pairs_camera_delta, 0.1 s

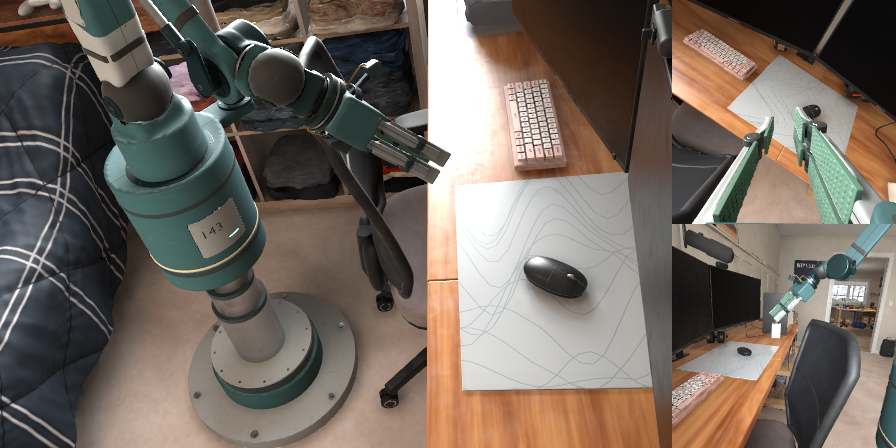R 153 -112 1129, 80 35 49, 34 42 -84, 35. Camera 1008, -20 -68 -70

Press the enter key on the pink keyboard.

position x=+37 y=-20 z=+25 rotation rx=-3.1 ry=-1.6 rz=+1.1
